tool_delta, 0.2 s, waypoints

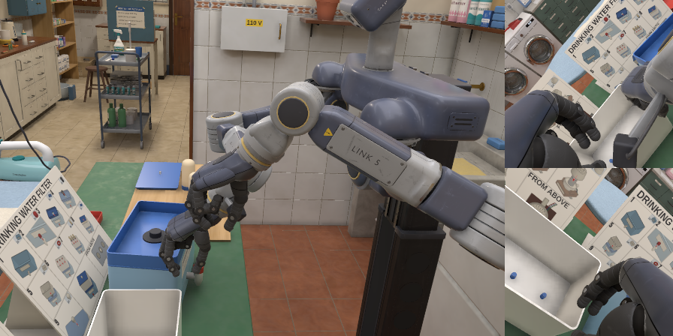R -101 520 758, -1 100 0, -99 0 -10, 24, tips 15 27 125, 24 66 126, 6 66 126, -10 40 66, -22 39 59. L -35 355 651, 0 100 1, 97 0 -25, 20, tips 15 -29 124, 24 -65 125, 7 -64 125, -10 -40 66, -21 -39 59. Base. Camera 740, 2 37 93, 100 -6 0

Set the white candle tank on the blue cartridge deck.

R497500499500501500501t500500500i500500500m500500500r500500500l500500500 L504499499500500500501t500500500i500500500r500500499l500500500 B500514501
